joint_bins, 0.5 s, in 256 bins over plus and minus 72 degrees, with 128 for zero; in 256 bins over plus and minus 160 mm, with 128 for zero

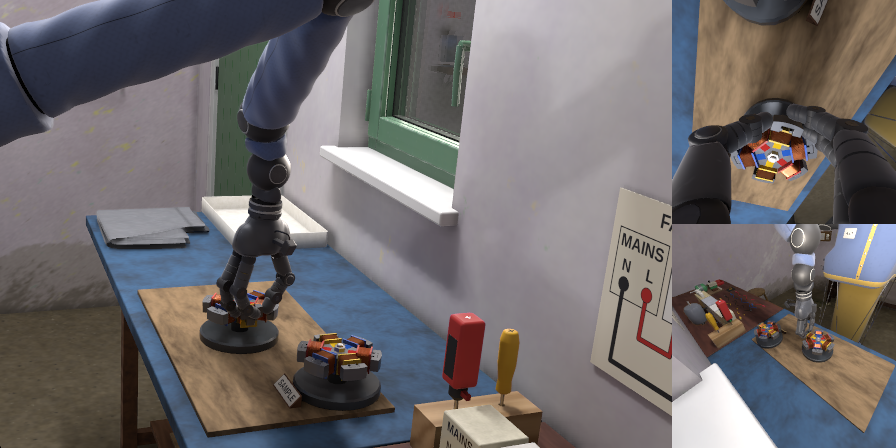R joints 116 13 -127 117 -50 11 -7, 622 25 102, -2 4 -100, -96 -28 1, 27, tips 0 -26 175, 15 12 173, -15 35 179. Torso joints 641. Base. Camera 141 -1367 690, 40 88 -27, 92 -39 8

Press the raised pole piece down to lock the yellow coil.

131 131 132 130 125 131 139 96 128 117 129 128 146 131 128 133 128 128 128 128 128
